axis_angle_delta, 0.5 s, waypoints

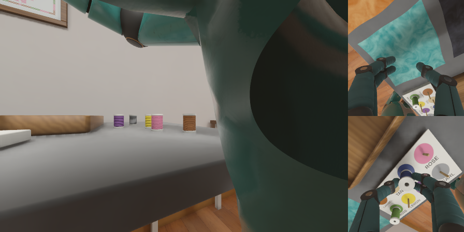R 430 101 77, 0 -1 -100, -88 -48 1, 23, tips 0 -21 145, 12 20 146, -12 19 146. L 549 456 121, 1 -1 -100, 63 -77 1, 43, tips 0 31 145, 12 -30 146, -12 -30 147. Base. Head -43 0. Camera 150 -61 39, 74 -68 0, -68 -74 0

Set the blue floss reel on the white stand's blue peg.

right position: 0.0 0.0 -1.2; gripper: 0.8; thumb: 0.0 1.0 -0.3; index: 0.0 -0.8 -0.3; middle: 0.0 -0.7 -0.2
left gripper: 4.4; thumb: 0.0 0.0 0.0; index: 0.0 0.0 0.0; middle: 0.0 0.0 0.0
